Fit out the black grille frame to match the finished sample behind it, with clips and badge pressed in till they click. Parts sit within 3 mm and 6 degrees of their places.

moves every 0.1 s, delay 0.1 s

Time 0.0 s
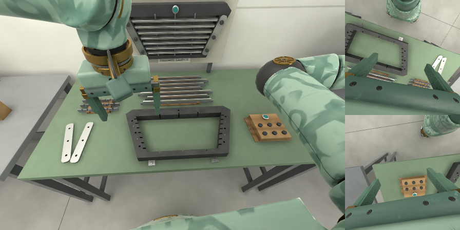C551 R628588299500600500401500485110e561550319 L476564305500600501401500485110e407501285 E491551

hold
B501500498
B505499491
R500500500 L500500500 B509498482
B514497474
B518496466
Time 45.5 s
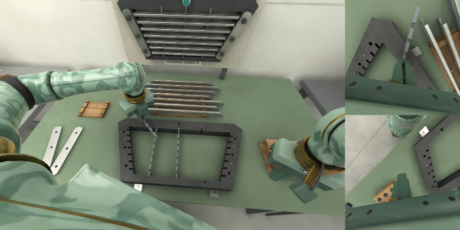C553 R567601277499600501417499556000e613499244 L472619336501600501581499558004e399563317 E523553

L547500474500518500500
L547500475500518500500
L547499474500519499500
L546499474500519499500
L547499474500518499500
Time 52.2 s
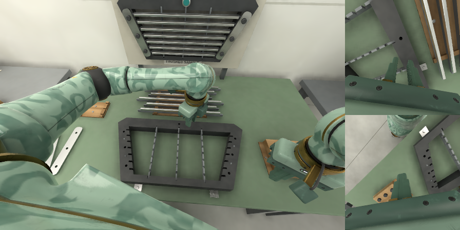C553 R567601277499600501417499556000e613499244 L518616332501600500565499576022e446566330 E523553

L492499520500481500500e493499500
L492499519500481500500
L492500519501481500500
L493500519501482500500
L493500517500482500500
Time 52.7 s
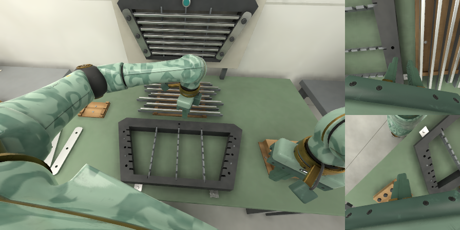C553 R567601277499600501417499556000e613499244 L514617343501600501536499593022e442565331 E523553

L494500514500482500500
L494502514500484500500
L493504516500487500500
L492508518499493500500
L492511518498497500500
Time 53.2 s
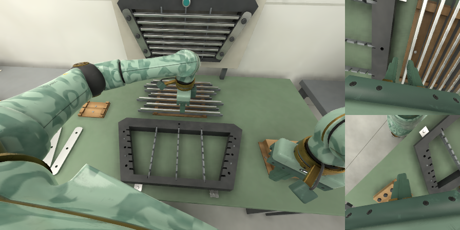C553 R567601277499600501417499556000e613499244 L511618351501600500509500600022e441564331 E523553

L495509512498500500500
hold
hold
hold
L500507500502500500500
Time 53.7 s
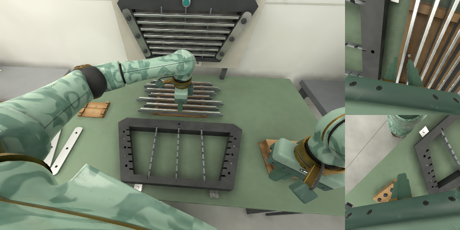C553 R567601277499600501417499556000e612499244 L510621356501600498508502600022e441565331 E523553

L500514501503499500500
L500518501
L499517500501500500500
L499511500
L500505499
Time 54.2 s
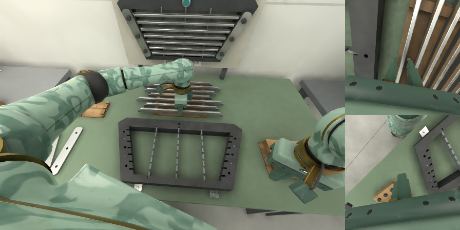C553 R567601277499600501417499556000e612499244 L510628356501600500508500600022e442569329 E523553

L500500500
hold
L500499500500500500478
hold
hold
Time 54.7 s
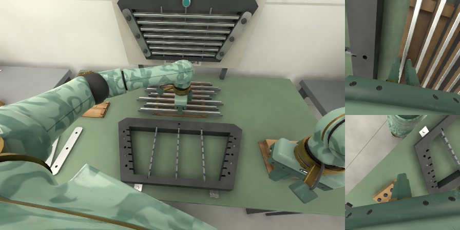C553 R567601277499600501417499556000e613499244 L510629356501600500508500600008e442569329 E523553

hold
L499498500
L499489500
L500478498
L499469487
L498467475
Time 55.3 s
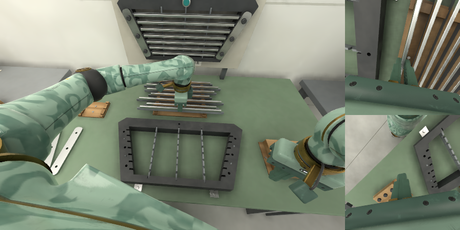C553 R567601277499600500417499556000e612499244 L509621354501600501508499600008e440565330 E523553

L497476463500500500500
L497487455
L496495451
L496498449
L497500450
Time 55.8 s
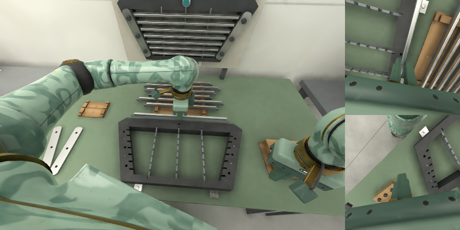C553 R567601277499600500417499556000e613499244 L508614335501600502508498600008e435562331 E523553

L497502453e501505498
L497504459
L498507466
L498510477498500500500
L499512487497500500500
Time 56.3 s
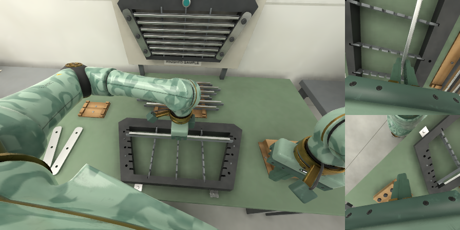C553 R567601277499600501417499556000e613499244 L506617314501600501508499600008e435564331 E523553

L499508495497500500500
hold
L500500500
hold
hold
L501501500501500499500
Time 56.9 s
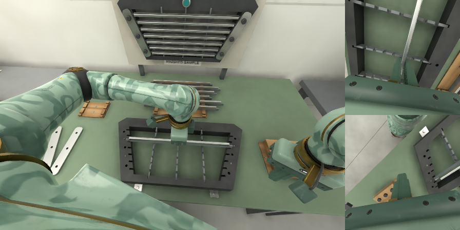C553 R567601277499600501417499556000e613499244 L506620312501600498508502600008e435566329 E523553

L501502500503500498500
L501503500
L500503500501500499500
L499502500
L497501500
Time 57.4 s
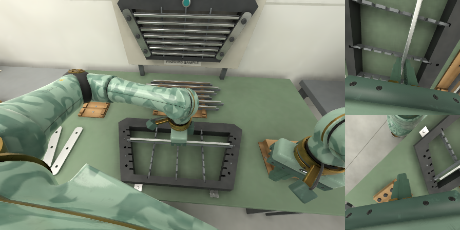C553 R567601277499600501417499556000e613499244 L506622313503600500508499600008e434568329 E523553

L498502500500500501500
L499504499500500502500
L501504499
L501505500
L500505500
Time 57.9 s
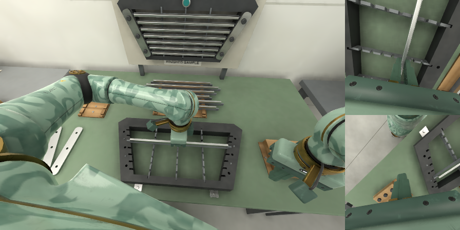C553 R567601277499600501417499556000e612499244 L506623313501600500508500600008e434568329 E523553

L500505499
L500505499
L500506500
L500506500
L500507500
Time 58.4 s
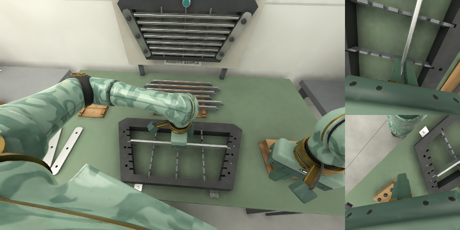C553 R567601277499600501417499556000e613499245 L506626313501600500508499600008e435570328 E523553

L500500500500500500500
hold
hold
hold
hold
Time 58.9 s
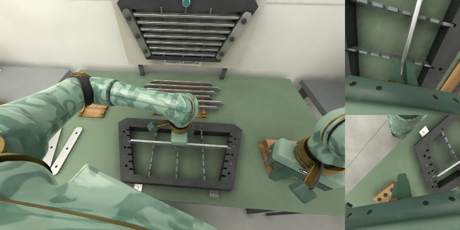C553 R567601277499600501417499556000e613499244 L506626313501600500508500600008e435570328 E523553

hold
L500500500500500500510
L500500500500500500507
L500499500
L500489500
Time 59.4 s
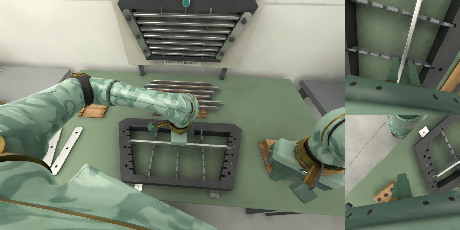C553 R567601277499600501417499556000e613499244 L506626313501600500508500600015e435570328 E523553

L500479501
L501477512
L502483527
L503490540
L504496547500500500507
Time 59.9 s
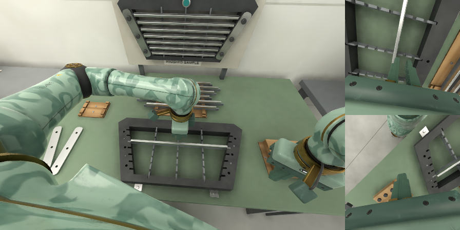C553 R567601277499600501417499556000e613499244 L507617320501600500508500600015e435564330 E523553

L505499549
L505500550
L504500550e510502500
L504500551e513503500
L504502548
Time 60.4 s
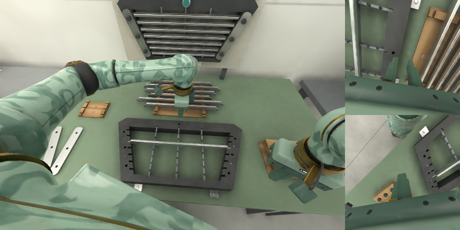C553 R567601277499600501417499556000e613499244 L509617346501600500508500600022e437563331 E523553

L504505545
L503509535500500500500
L502511523499500500500
L501508511499500500500
L501503504
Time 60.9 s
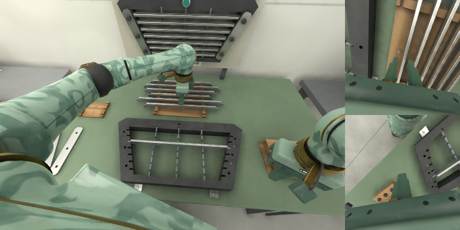C553 R567601277499600501417499556000e612499244 L511621364500600497508503600022e446564331 E523553

hold
hold
L500507500502500499500
L500514501503500499500
L500519500
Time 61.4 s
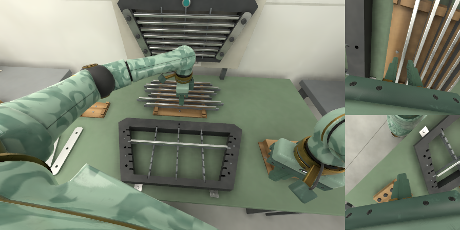C553 R567601277499600501417499556000e613499244 L511623365501600499508501600022e447565331 E523553

L500517500
L499512499
L500504500501500500500
hold
hold
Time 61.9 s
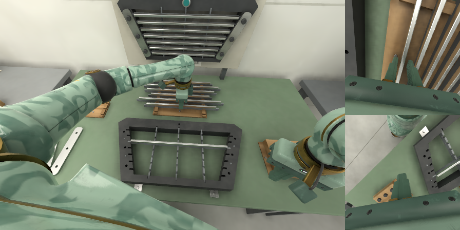C553 R567601277499600501417499556000e613499244 L512629365501600501508499600022e447568329 E523553

hold
L499500500500500500478
hold
hold
hold
L500494499
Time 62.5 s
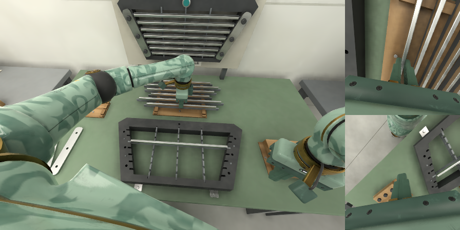C553 R567601277499600501417499556000e613499244 L511629365501600501508499600008e447568329 E523553

L500484499
L499472492
L498465477
L497469461
L496482449
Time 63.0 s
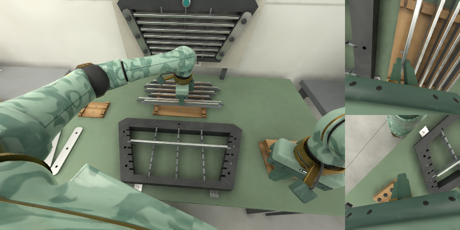C553 R567601277499600500417499556000e613499244 L511618359502600502508498600008e443564331 E523553

L495494442
L494498440
L494499439
L495500439
L495500440
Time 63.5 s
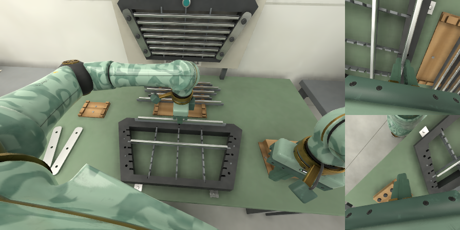C553 R567601277499600500417499556000e613499244 L508615327501600502508498600008e434562331 E523553

L495500441
L495502445e509506499
L496506452
L497509464498500500500
L499511479497501500500
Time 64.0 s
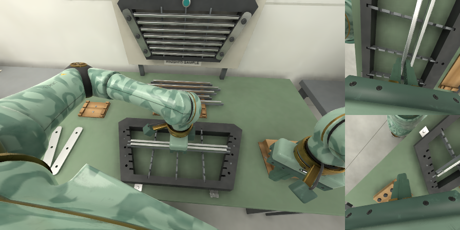C553 R567601277499600501417499556000e613499244 L505617302501600501508499600008e438565331 E523553

L499510491497500500500
L500506497498500500500
L500501499
hold
hold
L500500500501500500500
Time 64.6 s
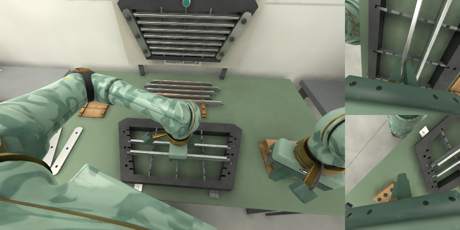C553 R567601277499600501417499556000e612499244 L505620299501600498508502600008e438567330 E523553

L501502501502500498500
L501503501503500498500
L500503500
L499502499
L498501499
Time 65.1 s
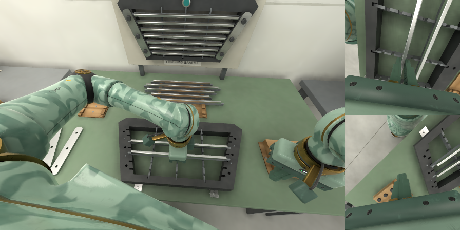C553 R567601277499600501417499556000e613499244 L505621300503600501508499600008e438568329 E523553

L498501500
L499503500500500501500
L500505500500500502500
L500505500
L500505499
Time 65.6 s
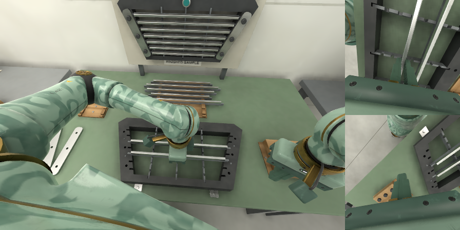C553 R567601277499600501417499556000e613499244 L505623300501600501508499600008e438569329 E523553

L500505499
L501506500
L501505500
L500505499
L499506499
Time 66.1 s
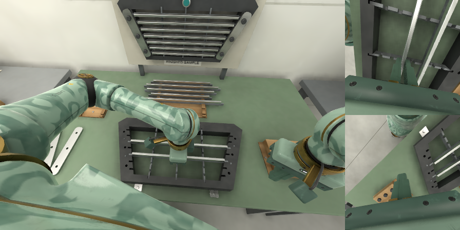C553 R567601277499600501417499556000e613499244 L505626300501600501508499600008e438571328 E523553

L499507500
L500500500
hold
hold
hold
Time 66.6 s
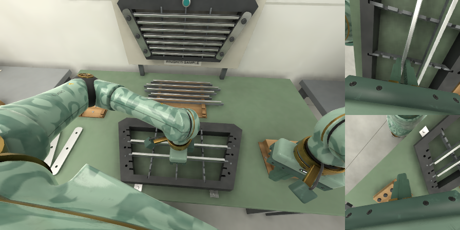C553 R567601277499600500417499556000e612499244 L505626300501600500508499600008e438571328 E523553

hold
hold
L499500499500500500510
L499500499500500500507
hold
hold
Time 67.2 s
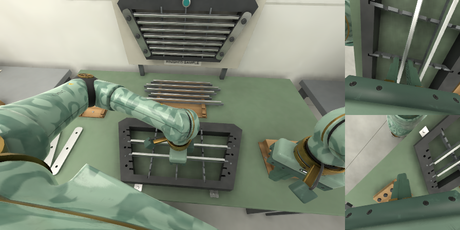C553 R567601277499600501417499556000e613499244 L505626300501600501508499600015e438571328 E523553

L500495500
L500485500
L501478507
L502479523
L502486539
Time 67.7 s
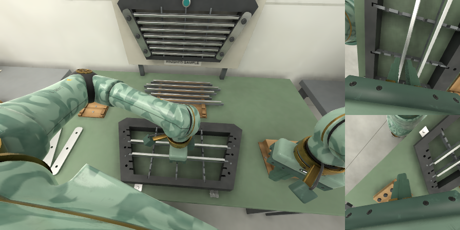C553 R567601277499600501417499556000e613499244 L505621301501600501508499600015e438567330 E523553

L503493551
L503497557500500500507e491498499
L503499558e495501499
L503500558
L503501558
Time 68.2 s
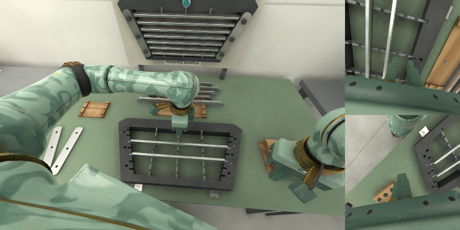C553 R567601277499600501417499556000e613499244 L507617326501600500508500600022e434563331 E523553

L503500559
L503500559
L503500558
L504502556
L503505551501499500500
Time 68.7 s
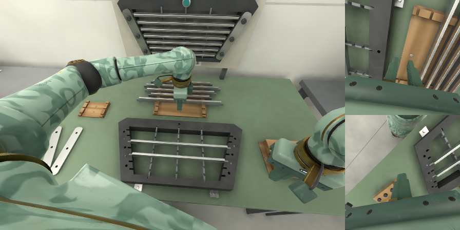C553 R567601277499600501417499556000e613499244 L509617356501600499508500600022e440562332 E523553

L502510538500499500500
L502512524499500500500
L501508511
hold
hold
